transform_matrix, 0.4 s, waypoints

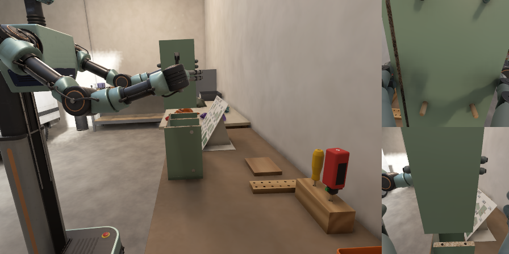R 637 -141 433, 5 100 0, 100 -5 0, 126, tips 0 -95 132, 12 94 134, -12 94 134. L 644 -61 479, -5 -100 -1, -100 5 0, 126, tips 0 83 140, 12 -80 143, -12 -81 142. Base. Camera 608 -1079 458, 7 96 -25, 100 -9 -4
right matrix: -0.001 0.999 0.055 0.637 0.002 -0.055 0.999 -0.141 1.000 0.001 -0.002 0.433; gripper: 0.126; thumb: 0.000 -0.095 0.132; index: 0.012 0.094 0.134; middle: -0.012 0.094 0.134
left matrix: -0.002 -0.999 -0.052 0.644 -0.006 0.052 -0.999 -0.061 1.000 -0.001 -0.007 0.479; gripper: 0.126; thumb: 0.000 0.083 0.140; index: 0.012 -0.080 0.143; middle: -0.012 -0.081 0.142
base: 0.000 0.000 0.000

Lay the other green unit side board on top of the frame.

right matrix: -0.003 0.998 0.065 0.639 -0.020 -0.065 0.998 -0.093 1.000 0.002 0.020 0.432; thumb: 0.000 -0.094 0.133; index: 0.012 0.092 0.135; middle: -0.012 0.092 0.135
left matrix: -0.002 -0.999 -0.053 0.643 -0.007 0.053 -0.999 -0.061 1.000 -0.002 -0.007 0.480; thumb: 0.000 0.049 0.151; index: 0.012 -0.051 0.151; middle: -0.012 -0.052 0.151
